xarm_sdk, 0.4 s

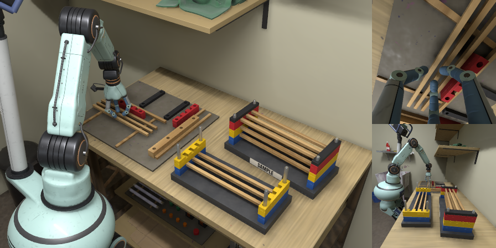R 359 259 58, 0 0 -100, 100 2 0, 28, tips 0 -22 147, 18 11 146, -19 11 146. Base. Camera -426 -884 1033, 57 55 -61, 67 -74 -4
arm.set_servo_cartesian([358.8, 258.5, 58.4, 179.9, -0.1, 91.4])
arm.set_gripper_position(165)
arm.move_thumb(0.0, -22.0, 146.8)
arm.move_index(18.3, 10.8, 146.2)
arm.move_middle(-19.1, 11.0, 146.3)
base.move(0.0, 0.0, 0.0)

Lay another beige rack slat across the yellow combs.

arm.set_servo_cartesian([355.3, 258.5, 38.6, 179.8, -0.1, 91.5])
arm.set_gripper_position(166)
arm.move_thumb(0.0, -22.2, 145.9)
arm.move_index(18.5, 11.0, 146.3)
arm.move_middle(-19.5, 11.1, 146.4)
base.move(-0.1, 0.0, 0.0)
